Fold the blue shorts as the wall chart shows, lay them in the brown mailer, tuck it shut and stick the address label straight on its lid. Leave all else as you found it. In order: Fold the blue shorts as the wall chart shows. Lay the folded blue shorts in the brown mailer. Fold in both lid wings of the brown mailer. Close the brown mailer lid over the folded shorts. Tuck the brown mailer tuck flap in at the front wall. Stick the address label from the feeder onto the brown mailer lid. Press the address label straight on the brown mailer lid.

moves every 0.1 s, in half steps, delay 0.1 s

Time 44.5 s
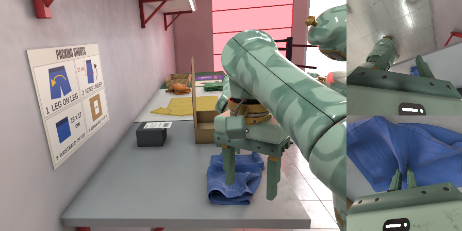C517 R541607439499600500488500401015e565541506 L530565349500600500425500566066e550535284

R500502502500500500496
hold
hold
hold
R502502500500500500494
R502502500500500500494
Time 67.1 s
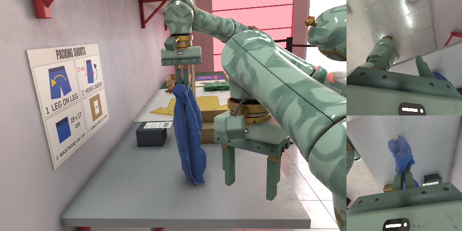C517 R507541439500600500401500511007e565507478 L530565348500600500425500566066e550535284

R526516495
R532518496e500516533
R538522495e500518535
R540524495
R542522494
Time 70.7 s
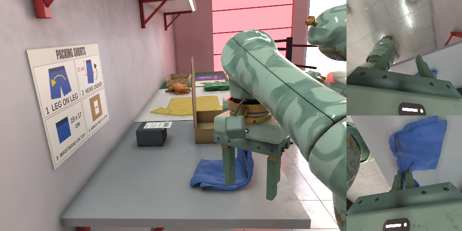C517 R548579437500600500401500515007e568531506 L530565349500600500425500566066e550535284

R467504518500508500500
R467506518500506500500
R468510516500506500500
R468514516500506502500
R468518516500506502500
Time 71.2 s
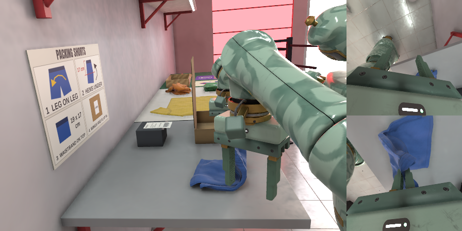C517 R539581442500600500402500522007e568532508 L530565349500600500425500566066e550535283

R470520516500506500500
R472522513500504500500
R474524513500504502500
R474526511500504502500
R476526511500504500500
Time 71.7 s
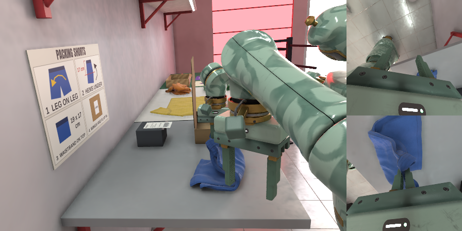C517 R531588446500600500403500526007e568536508 L530565349500600500425500566066e550535283

R479528510
R481530510
R481532508500502502500
R485530505
R489524504
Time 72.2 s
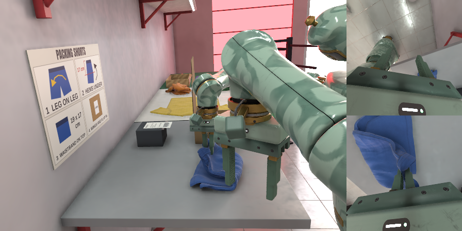C517 R525596448500600500404500528007e566540508 L530565349500600500425500566066e550535283

R491518504
R494512503
hold
R500500500
hold
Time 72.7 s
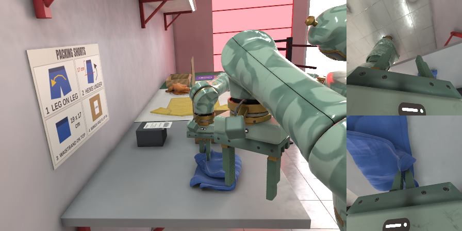C517 R522601449500600500404500528007e566543507 L530565349500600500425500566066e550535284

hold
R498500500
R492502501
R491502504
R491502504
R491502504
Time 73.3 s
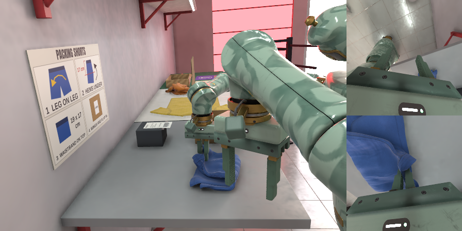C517 R520601450500600500404500528007e565543507 L530565349500600500425500566066e550535284

R492502503
R496500501
hold
hold
hold
R496498503500502500507
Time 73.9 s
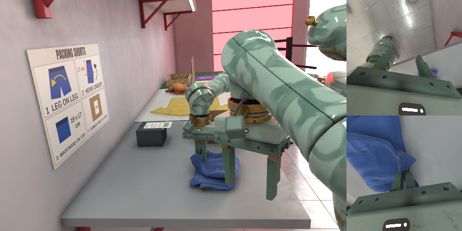C517 R519602450500600500404500528007e565544506 L530565349500600500425500566066e550535284

R491498504500502500521
R489498504500500500500
R489498504500498500515
R489496504
R488496502500500500514
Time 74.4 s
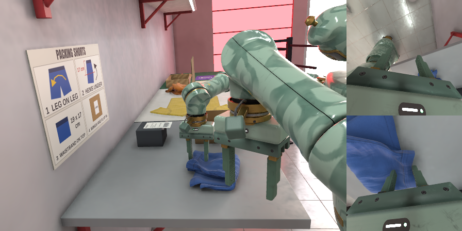C517 R516602451500600500404500529043e564543506 L530565349500600500425500566066e550535284

R488498502
R489496504
R494490503
R498480500
R500470500
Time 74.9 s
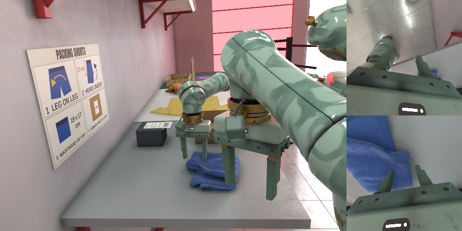C517 R513600452500600500404500529057e563543504 L530565349500600500425500566066e550535284

R500462500500500502504
R502454500
R502450500500500500500
R506452499
R509454494500500500504
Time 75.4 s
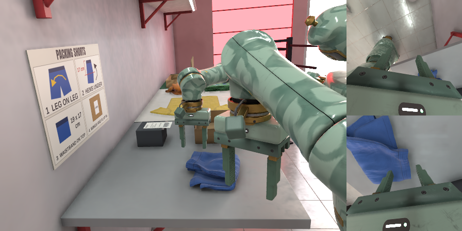C517 R513589452500600500404500529061e564536504 L530565349500600500425500566066e550535284

R519456490
R528458485
R537460479
R542464476
R542472476
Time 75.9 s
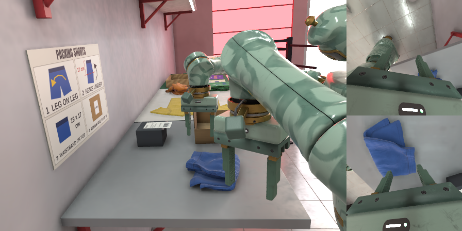C517 R520578448499600500404499529065e566530504 L530565349500600500425500566066e550535284

R539478479500500498503
R532484484e500500500
R522490488500500500500
R513494494
hold
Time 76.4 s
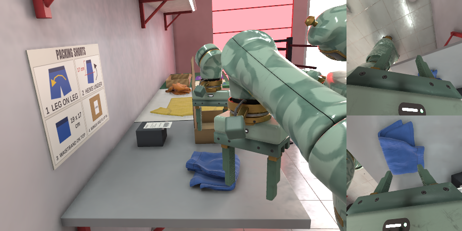C517 R528573443500600500404500529068e567528504 L530565349500600500425500566066e550535284

hold
R500500500
hold
hold
R508504499
R515510495500500502496
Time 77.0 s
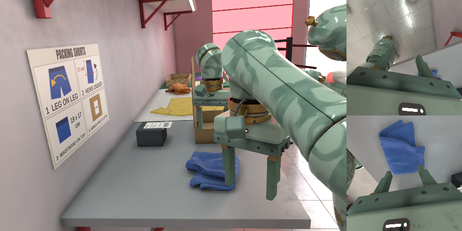C517 R528573443500600500404500529068e567528504 L530565349500600500425500566066e550535284

R523516494501500504500
R529524493501500506500
R533532490503502508500
R535538490503502508496
R533542492501502508500
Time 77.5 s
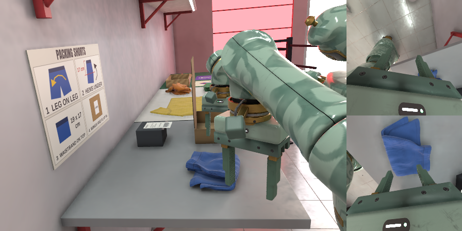C517 R535579441495600501405495529064e567531506 L530565349500600500425500566066e550535283

R529544493501502508500
R521546494501500508500
R513548495501500506500
R510550498
R508550501500500502500
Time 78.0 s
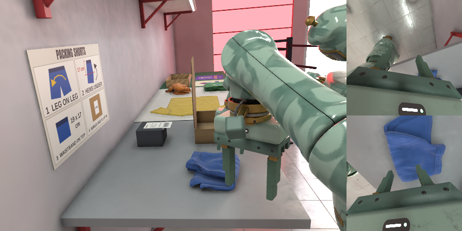C517 R541591440488599503405488530060e567538508 L530565348500600500425500566066e550535283

R504546501
R504538499
R502528500
R502520500
R502516500
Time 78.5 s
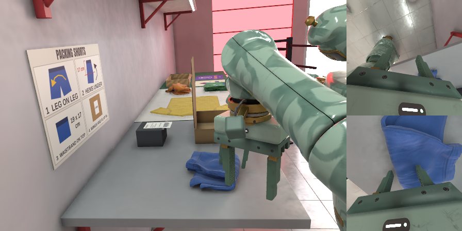C517 R542603440487599504406487530060e566544508 L530565349500600500425500566066e550535284

R500514500
R500512500
R502512500
hold
hold
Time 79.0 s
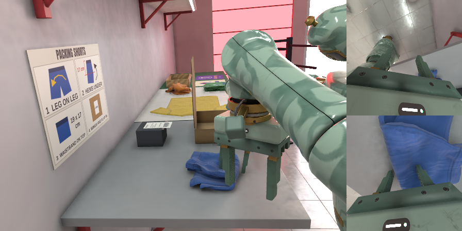C517 R542607440487599504406487530060e565547508 L530565349500600500425500566066e550535284

hold
R498504500502500502494
R496504501502500502489
R494502503500500502500
R494502503501500504492
R494502503501500504500
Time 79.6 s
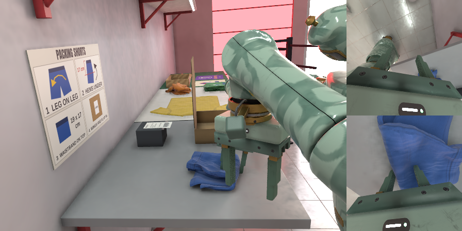C517 R542607440486599505406486530049e565547508 L530565348500600500425500566066e550535284

R496502501501500504496
R494502503
R494502503500500502493
R494504503501500504500
R496504501501500504496
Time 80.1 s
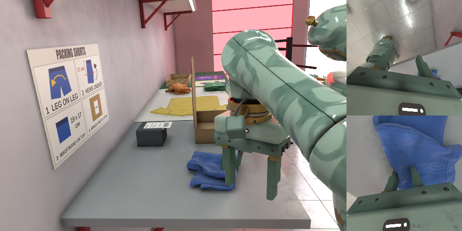C517 R540607440483598505406482530032e565546508 L530565348500600500425500566066e550535284

R494502503
R494502503502500502494
R494504503503500504500
R496504501501500504494
R496504503500500502500
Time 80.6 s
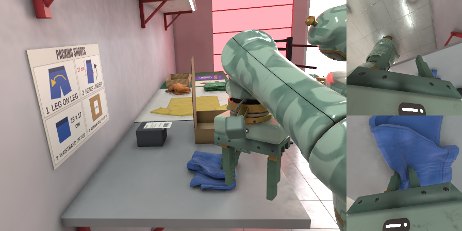C517 R539607441480598507407479530023e565546507 L530565348500600500425500566066e550535284

R496504503500500502493
R496504501
R496506503500500502500
R496504503500500502493
R498504500500500500493
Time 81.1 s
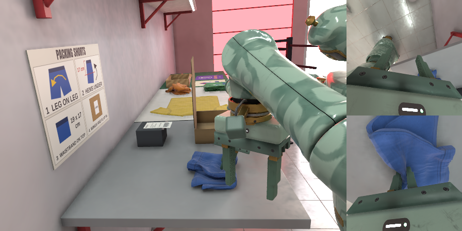C517 R537607441477597507408476529013e565545508 L530565348500600500425500566066e550535284

R500504500502500498495
R500504500502500500495
R500504500500500500495
hold
hold
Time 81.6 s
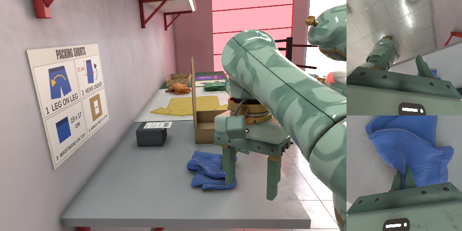C517 R537607441476597508408475529009e565545507 L530565348500600500425500566066e550535284

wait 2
R498496502
R498486502500500500500
R496476501500500502500
R494466501501498504500
R492454503501498504500
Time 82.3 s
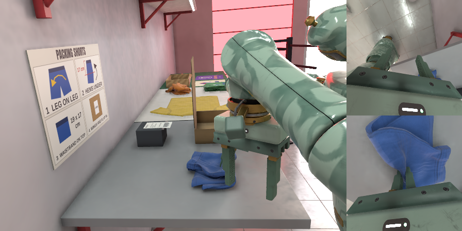C517 R536604441476597507408475529009e566543508 L530565349500600500425500566066e550535283

R495446505501498504500
R497444505503496504500
R499444504503492504500
R501444506501492504500
R501444508500492502500
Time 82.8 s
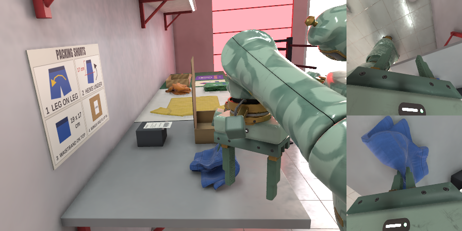C517 R535590442472596508408471525009e568535508 L530565348500600500425500566066e550535284

R502446510500490502500
R502446512501492504500
R503446516501492504500
R503444516501492504500
R503446518501492504500
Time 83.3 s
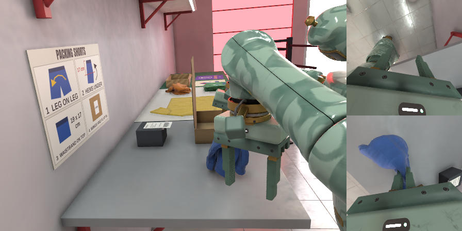C517 R535575446469595505407469518009e574527511 L530565349500600500425500566066e550535284

R503448518503492504500
R501454516502492502500
R501460514500494502500
R502470512500496502500
R501480508500496502500
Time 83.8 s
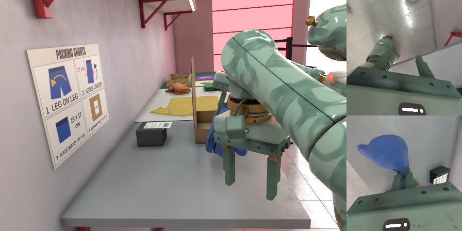C517 R535562450466594504406466511009e581522514 L530565348500600500425500566066e550535283

R503488504
hold
hold
hold
hold
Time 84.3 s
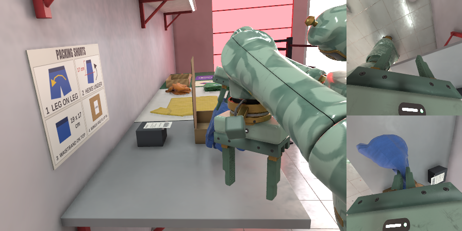C517 R536560451466594503407466509009e582521515 L530565349500600500425500566066e550535283

hold
hold
hold
hold
hold
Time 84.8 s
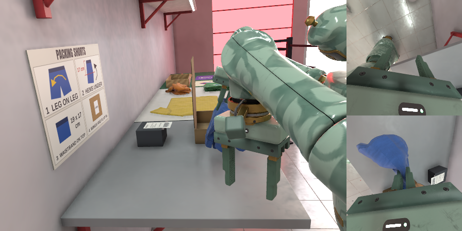C517 R536560451466594503407466509009e582521515 L530565349500600500425500566066e550535284

hold
hold
hold
hold
hold
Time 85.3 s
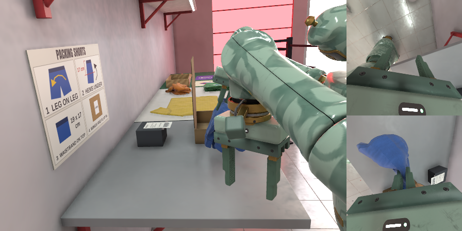C517 R536560451466594503407466509009e582521515 L530565349500600500425500566066e550535284

hold
hold
hold
hold
hold
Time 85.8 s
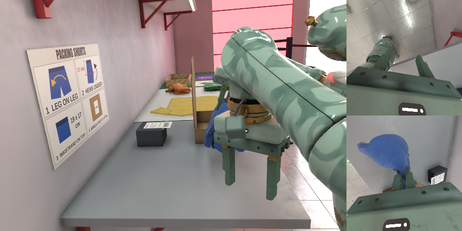C517 R536560451466594503407466509009e582521515 L530565349500600500425500566066e550535284

hold
hold
hold
hold
hold
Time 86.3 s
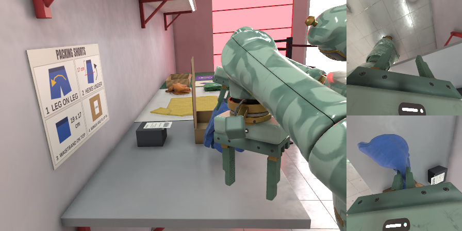C517 R536560451466594503407466509009e582521515 L530565349500600500425500566066e550535284

hold
hold
hold
hold
hold
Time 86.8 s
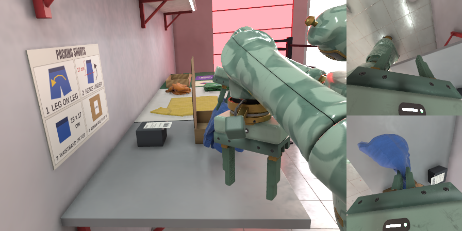C517 R536560451466594503407466509009e582521515 L530565349500600500425500566066e550535284

hold
hold
hold
R501496508500500502500
R501492518501500504500
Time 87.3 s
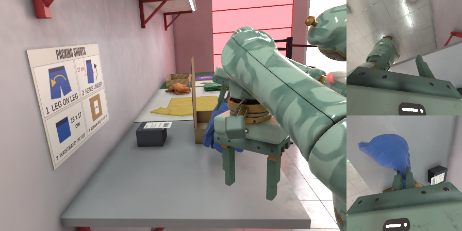C517 R536560451466594503407466509009e582521515 L530565349500600500425500566066e550535284

R503486528501500506500
R503484538501500506500
R503480548501500508500
R502478557502500510500
R503480560502500512500
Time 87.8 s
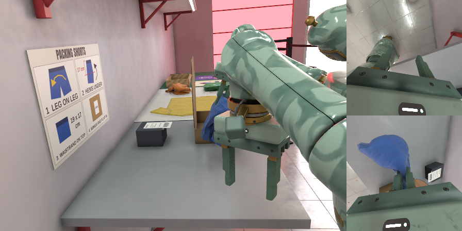C517 R536557460461592504408461509009e590522521 L530565348500600500425500566066e550535283

R503482560502500512500
R503484560502500512500
R503486560502500512500
R503488560502502512500
R503492560502502512500
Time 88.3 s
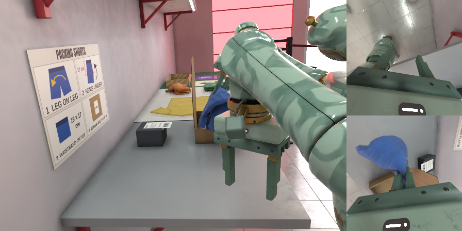C517 R536552476451587504413451508009e604527529 L530565349500600500425500566066e550535283

R501492561502500512500
R501492563502500512500
R501494563502500512500
R501494561503500514500
R501494561501500514500
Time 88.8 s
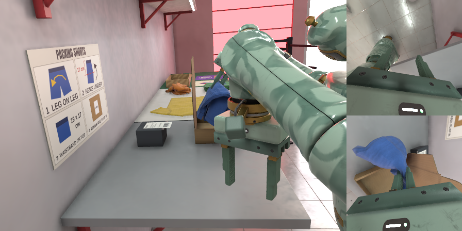C517 R536551493442581506419442508009e617536534 L530565349500600500425500566066e550535283

R501494563500500512500
R501496563502502512500
R499496561503502514500
R499500559502500512500
R499506559502500512500
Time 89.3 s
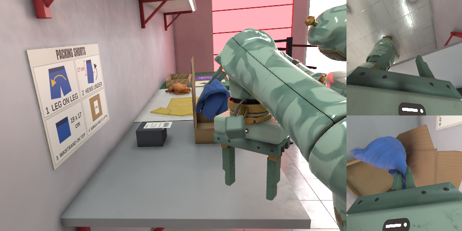C517 R536550510433574507427432507009e629544536 L530565349500600500425500566066e550535283

R497512560502500512500
R496514558500500510500
R497514551502502510500
R497514541502502510500
R497510529
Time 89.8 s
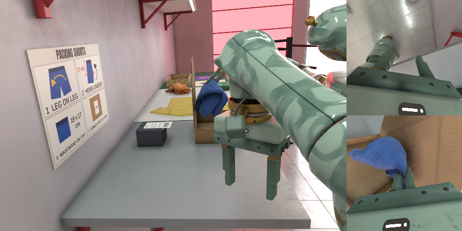C517 R535553526426567507433426507009e638550536 L530565349500600500425500566066e550535283

R498506521501500504500
R500502512
hold
hold
hold
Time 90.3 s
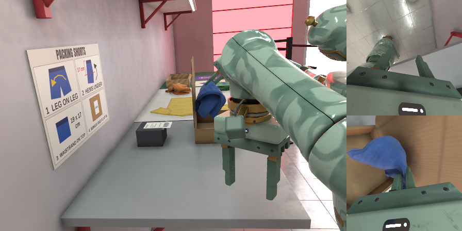C517 R534555531424564508436424506009e641552535 L530565349500600500425500566066e550535284

hold
hold
hold
hold
hold
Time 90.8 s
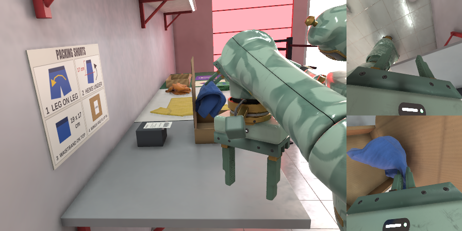C517 R534555531424564508436424506009e641552535 L530565349500600500425500566066e550535284

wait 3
R500500500
R498504498
R494512499
R490522500
R490528502
R492536501
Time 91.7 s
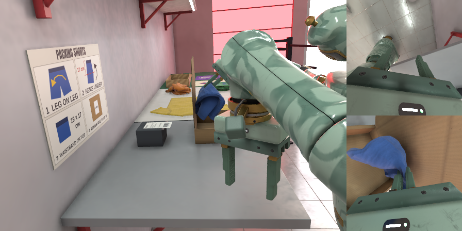C517 R533558531424564508436424506009e640552535 L530565349500600500425500566066e550535284

R494542501
R496544501
R500544500
R506542501
R514544499500500498500e517516495 Le500500498
